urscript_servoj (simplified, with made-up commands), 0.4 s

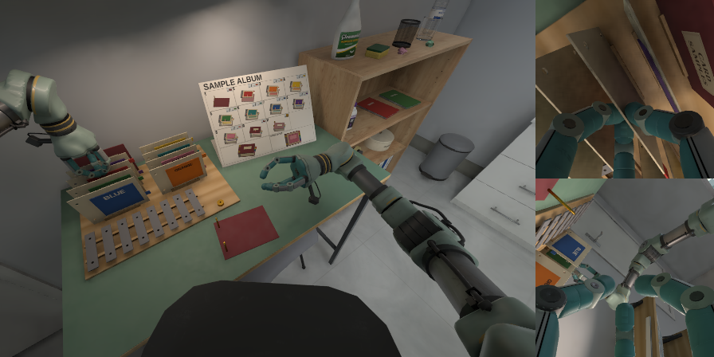R joints 53 19 -52 65 -74 103 47, 476 27 152, -46 89 0, -23 -12 97, 22, tips 0 -19 147, 16 9 147, -16 9 147. L joints 88 65 -84 76 -131 111 12, 517 522 126, 5 4 -100, 79 61 6, 0, tips 0 8 146, 6 -4 146, -6 -4 146. Torso joints 405. Base. Camera 107 7 560, 68 4 -73, 5 -100 0
right: servoj([0.9271, 0.3344, -0.8990, 1.1401, -1.2845, 1.7938, 0.8225])
right: rq_move(216)
right: set_thumb([0.000, -0.019, 0.147])
right: set_index([0.016, 0.009, 0.147])
right: set_middle([-0.016, 0.009, 0.147])
left: servoj([1.5330, 1.1356, -1.4585, 1.3323, -2.2882, 1.9460, 0.2135])
left: rq_move(255)
left: set_thumb([0.000, 0.008, 0.146])
left: set_index([0.006, -0.004, 0.146])
left: set_middle([-0.006, -0.004, 0.146])
set_torso([0.405])
set_base([0.000, 0.000, 0.0000])

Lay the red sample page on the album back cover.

right: servoj([0.9267, 0.3350, -0.8988, 1.1409, -1.2844, 1.7935, 0.8228])
right: rq_move(217)
left: servoj([1.5712, 1.1495, -1.4627, 1.3726, -2.3100, 1.9791, 0.2212])
left: rq_move(241)
left: set_thumb([0.000, -0.007, 0.137])
left: set_index([-0.012, 0.008, 0.132])
left: set_middle([0.011, 0.008, 0.133])
set_base([0.000, 0.000, -0.0001])
